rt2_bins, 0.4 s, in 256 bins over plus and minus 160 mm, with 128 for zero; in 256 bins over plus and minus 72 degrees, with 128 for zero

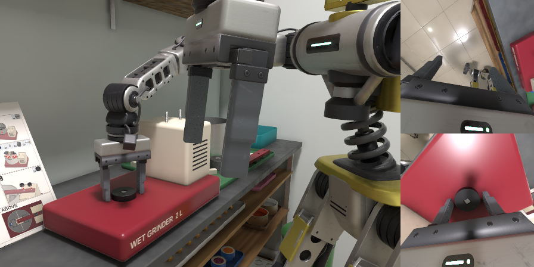R 523 -65 79, 0 -1 -100, 91 42 0, 68. L 422 330 280, 10 1 -100, 10 -100 0, 110. Base. Camera 488 611 348, -19 -96 -20, -98 19 3

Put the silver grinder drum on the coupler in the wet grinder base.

0 128 126 149 129 128 125 96 128 128 128 128 128 128 0 128 128 128
